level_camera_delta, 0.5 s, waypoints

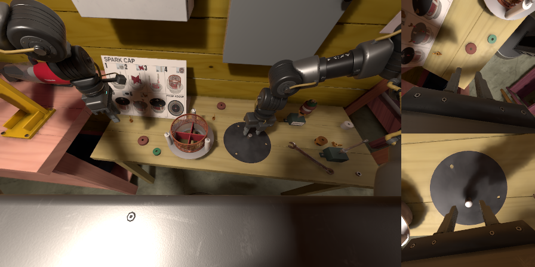R 241 533 337, 0 100 0, 100 0 6, 50. L -328 406 333, 0 100 0, 27 0 -96, 32. Base. Camera 618, 0 85 53, 100 0 0

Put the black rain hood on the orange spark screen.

R502532499500500500500 L500500500 B500500500
